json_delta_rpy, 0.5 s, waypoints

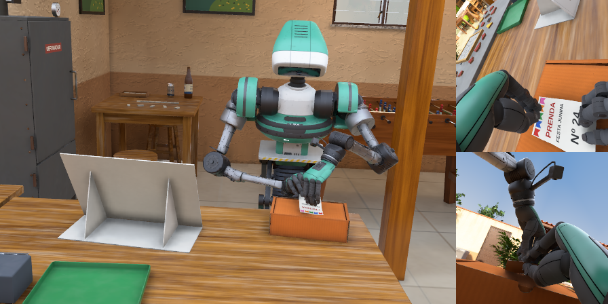R 493 55 887, 90 33 -28, 33 -12 94, 0, tips 15 38 124, 21 47 125, 4 53 125, -13 54 121, -28 49 109. L 583 50 898, 1 0 -100, -66 75 -1, 0, tips 14 -39 124, 22 -48 125, 5 -49 125, -12 -51 122, -27 -53 109. Base. Camera 2127 -80 1461, -96 -9 -26, -10 99 4

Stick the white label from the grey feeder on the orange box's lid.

{"right": {"position": {"x": 0.2, "y": 5.6, "z": 3.0}, "rotation": {"roll": 0.1, "pitch": 0.0, "yaw": -7.3}, "thumb": {"thumb_x": 2.5, "thumb_y": 8.0, "thumb_z": -2.6}, "index": {"index_x": -1.3, "index_y": -3.5, "index_z": -1.6}, "middle": {"middle_x": 0.2, "middle_y": -1.1, "middle_z": -0.4}, "ring": {"ring_x": 0.0, "ring_y": -0.1, "ring_z": -0.1}, "little": {"little_x": 0.1, "little_y": 0.0, "little_z": 0.0}}, "left": {"position": {"x": 0.0, "y": 0.0, "z": -0.1}, "grip": 0.01, "thumb": {"thumb_x": 0.5, "thumb_y": -4.0, "thumb_z": -1.1}, "index": {"index_x": 0.4, "index_y": -1.3, "index_z": 0.1}, "middle": {"middle_x": 0.0, "middle_y": 0.2, "middle_z": -0.1}, "ring": {"ring_x": 0.0, "ring_y": -0.7, "ring_z": 0.0}, "little": {"little_x": -0.1, "little_y": 0.1, "little_z": 0.0}}, "base": {"forward": -0.1, "left": 0.0, "turn_left": 0.0}}
